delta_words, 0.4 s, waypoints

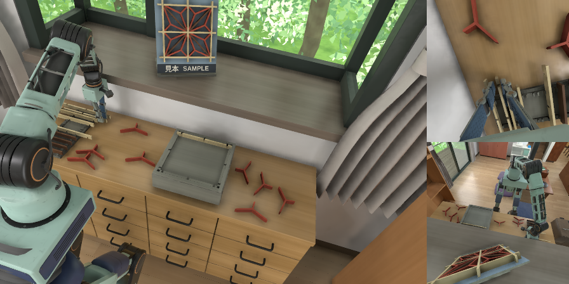R -408 890 1029, 2 100 4, -26 5 -96, 18. Base. Camera 934, 8 69 72, 99 -12 0

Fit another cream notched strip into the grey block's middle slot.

R near 1 close 18 B500500500
